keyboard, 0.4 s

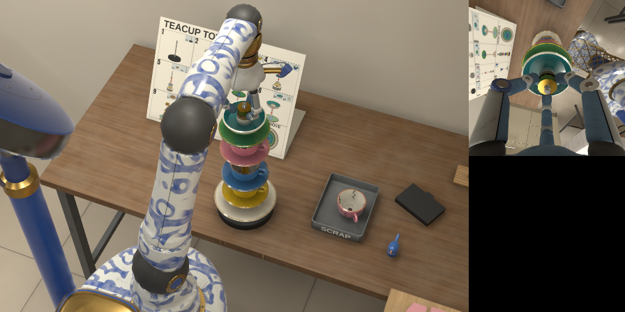R -1 1300 1190, 0 100 0, -49 0 -87, 32, tips 0 -24 146, 21 12 147, -21 12 147. Camera 1686, -1 78 63, 100 2 0

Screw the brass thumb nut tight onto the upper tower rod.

> e12 x19 thumb 0 3 0 index -4 -2 -1 middle 3 -1 -1
